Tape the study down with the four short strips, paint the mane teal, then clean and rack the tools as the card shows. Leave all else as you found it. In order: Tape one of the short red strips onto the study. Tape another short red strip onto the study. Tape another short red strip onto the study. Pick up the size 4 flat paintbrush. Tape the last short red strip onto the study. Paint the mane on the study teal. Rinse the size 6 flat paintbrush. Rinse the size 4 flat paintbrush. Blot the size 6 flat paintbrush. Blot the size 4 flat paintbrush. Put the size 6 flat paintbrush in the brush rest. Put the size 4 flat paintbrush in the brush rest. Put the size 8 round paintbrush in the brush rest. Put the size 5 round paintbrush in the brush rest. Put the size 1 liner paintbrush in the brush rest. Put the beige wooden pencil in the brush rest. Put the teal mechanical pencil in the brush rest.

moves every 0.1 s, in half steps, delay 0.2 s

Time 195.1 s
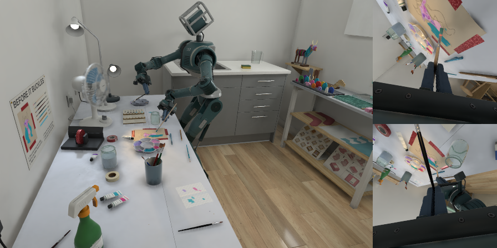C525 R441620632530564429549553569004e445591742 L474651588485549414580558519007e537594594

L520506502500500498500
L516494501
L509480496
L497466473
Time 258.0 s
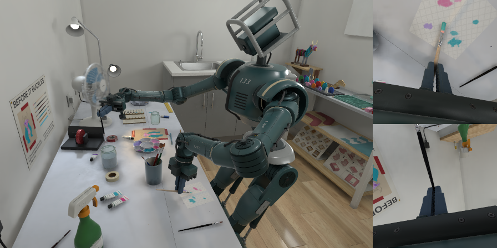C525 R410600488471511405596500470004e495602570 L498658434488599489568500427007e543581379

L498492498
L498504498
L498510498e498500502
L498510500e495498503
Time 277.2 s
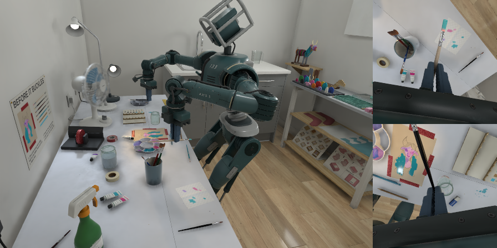C525 R446623611500600500432500573004e478567680 L492610455500600500568500427007e563565439

B504458500
B504459500
B504459500
B504459500
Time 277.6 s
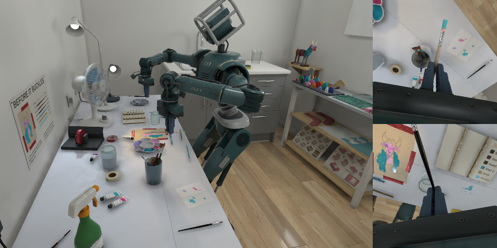C525 R440623628500600500432500573004e472567697 L486610472500600500568500427007e558565456

B504459500
B504460500
B504461499
B504462499
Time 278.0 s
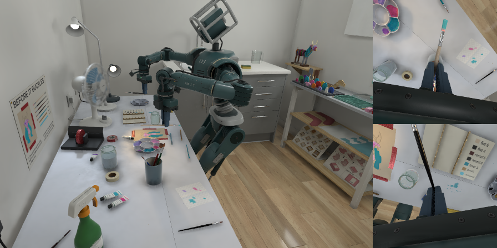C525 R435623645500600500432500573004e467567713 L480610488500600500568500427007e552565473

B504463500
B504464500
B504465500
B504466500
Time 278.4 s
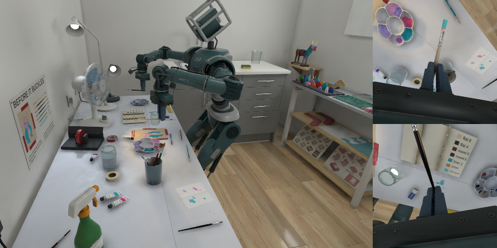C525 R429623660500600500432500573004e462567728 L475610504500600500568500427007e547565488

B503468500
B503469500
B503470500
B503472500
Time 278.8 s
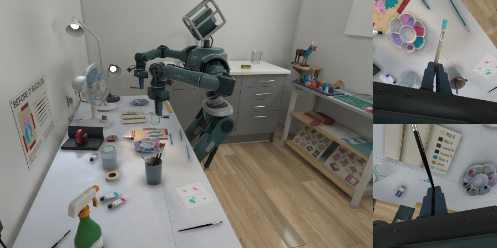C525 R425623674500600500432500573004e457567742 L470610517500600500568500427007e542565501

B503474500
B503476500
B502477500
B502479500
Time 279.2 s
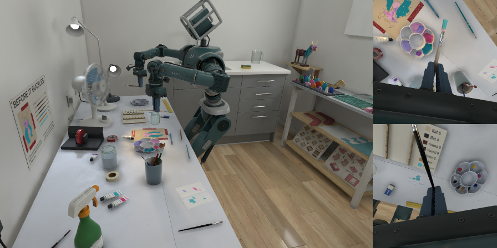C525 R421623685500600500432500573004e454567752 L466610528500600500568500427007e539565512

B502481500
B502483500
B502485500
B501487500
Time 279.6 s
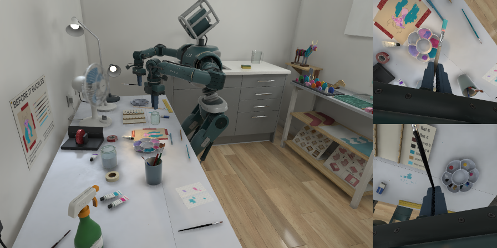C525 R418623693500600500432500573004e451567760 L464610537500600500568500427007e536565520

B501489499
B501492500
B501494500
B500496500
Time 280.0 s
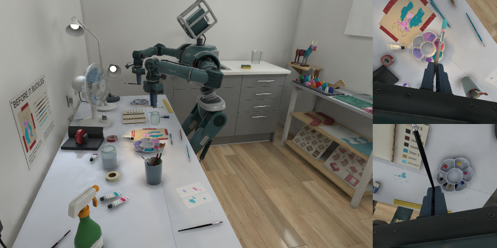C525 R417623698500600500432500573004e450567765 L462610542500600500568500426007e534565524

hold
hold
hold
hold
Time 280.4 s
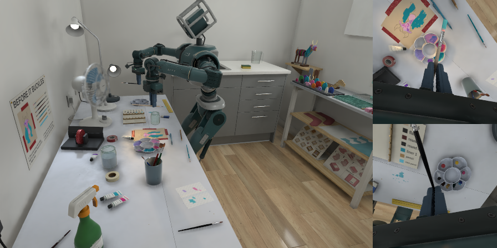C525 R416623699500600500432500573004e449567766 L461610543500600500568500426007e534565525

hold
R524500523 L485510524498470502500
R549500543 L469520545495442503500
R561500556 L463522558493430505500
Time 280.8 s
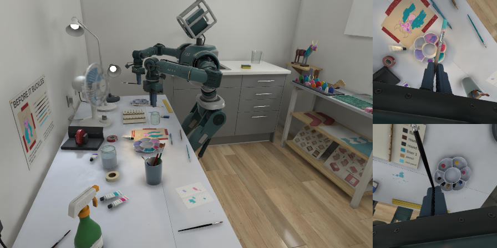C525 R417623699500600500432500573004e451567768 L461610543500600500569500428007e533565525

R561500554 L463522556495428505500
R561498554 L464524554495426505500
R556498549 L464524554497426508500
R535500531 L463522556497428508500e439496513
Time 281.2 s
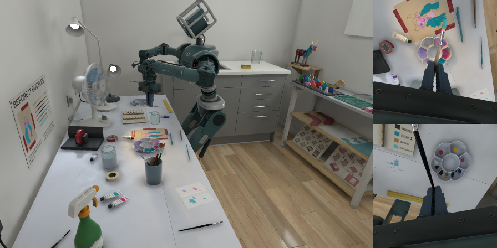C525 R429623711499600500432500573004e464568779 L453615555498600496596501471007e521565526

R514502513 L463522556496428509500e438496515
L462524554496428509500e436500519
L464524554498428510500e435502525
Re498502500 L463522556498428512500e434504527
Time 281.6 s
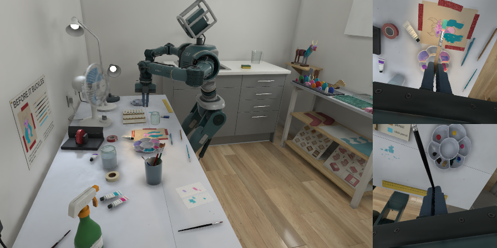C525 R435623716500600500432500573004e470567782 L446620567495599491597507523007e508565529

L461522556498428512500
L461522556499428514500
L464524554499428514500
L464522554499428514500
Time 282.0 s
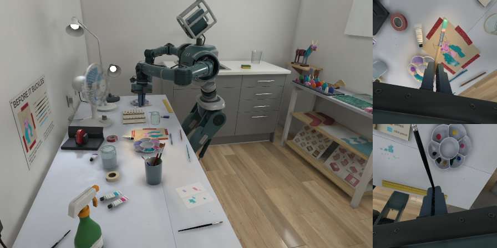C525 R435623716500600500432500573004e470567782 L438625579493599487572514568007e494567535

L464522554499428514500
L463522556501428516500
L463522556501430518500e446514549
L463524556501430518500e448514553
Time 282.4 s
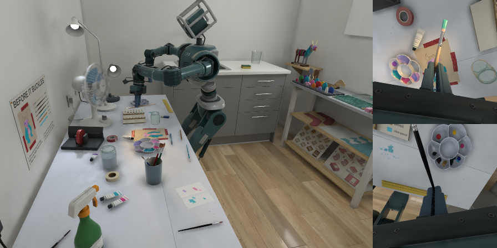C525 R435623716500600500432500573004e470567782 L430630591491598482526520594007e482570544

L463524556501430518500e451516554
L464524554503430519500
L464522554502430521500
L463522556502430523500
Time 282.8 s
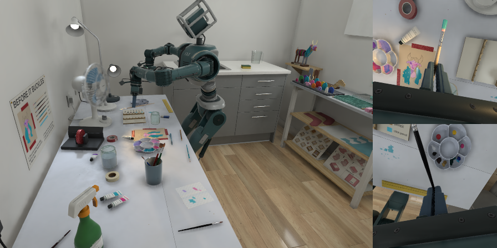C525 R435623716500600500432500573004e470568782 L422635603489597478474519595007e471574556

L463522556502430523500
L463522556504432523500
L463522556504432523500e471520570
L463524556504432525500
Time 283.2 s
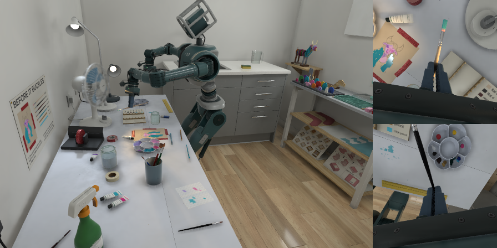C525 R435623716500600500432500573004e470567782 L414640614487595473428510569007e464580569

R500500500 L463522556504432525500
L463524556506434525500
L463522556505434527500
L463524556505432527500
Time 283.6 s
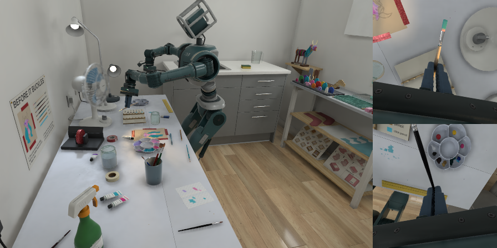C525 R435623716500600500432500573004e470567782 L406645626485594469404494526007e459585586

L466522553505438527500
L479514535503462517500e499504553
L492504513503486509500
L498498500502498502500
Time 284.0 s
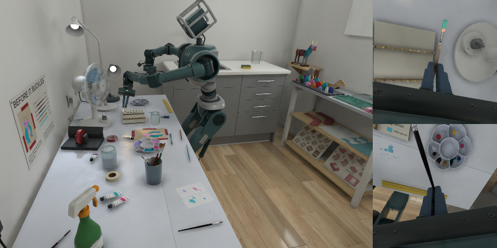C525 R435623716500600500432500573004e470568782 L399650638483592465405476481007e458588602

hold
L500504500
L503524496
L505544493
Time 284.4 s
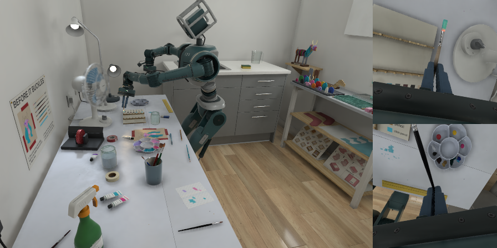C525 R435623716500600500432500573004e470568782 L399650638483592465406474478007e458588601

L506554489500502500500
L506552491
L505544495
L502532498
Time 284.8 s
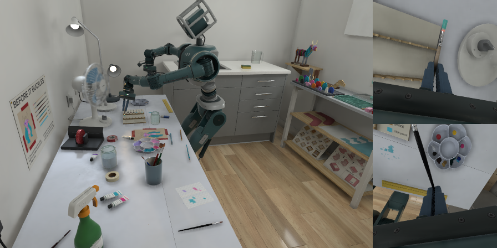C525 R435623716500600500432500573004e470568782 L400659636483592465406474479007e459593601

L500524500
L500520500
L500512500
hold
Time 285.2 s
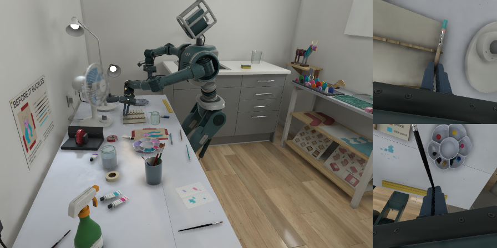C525 R435623716500600500432500573004e470568782 L400665636482592465406474480007e460596602

hold
L500502500500500500510
L500502500500500500505
L500500498
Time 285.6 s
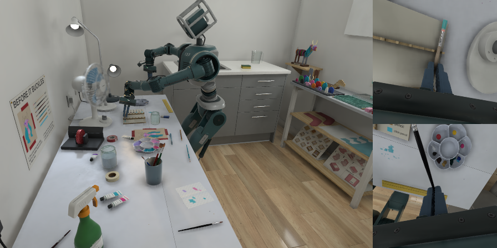C525 R435623716500600500432500573004e470568782 L400666636482592465406474480007e460596602

hold
hold
hold
hold
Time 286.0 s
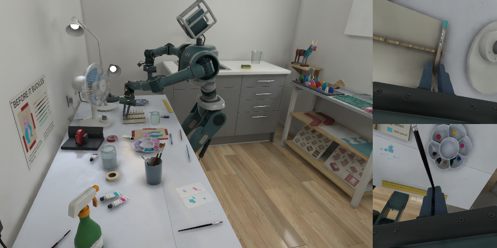C525 R435623716500600500432500573004e470568782 L400666636482592465406474480012e460596602

hold
R492506488500530500500 L503484505
R486512475502562500500 L504466509e493478495
R483516469504574501500 L507448507
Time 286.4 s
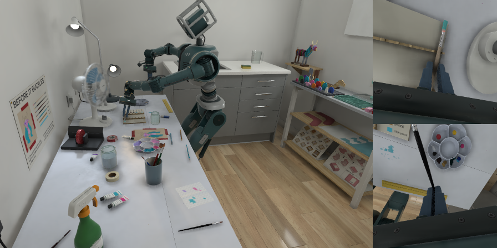C525 R435623716500600500434500575004e469568782 L400666636482592465406474480012e460596602

R483516470504574503500 L513438498502500498500
R483514470502576502500 L528440470507502495500
R483514470502576502500 L543448441509502494500
R483514469504574503500e467500472 L553456422512502492500e519484384
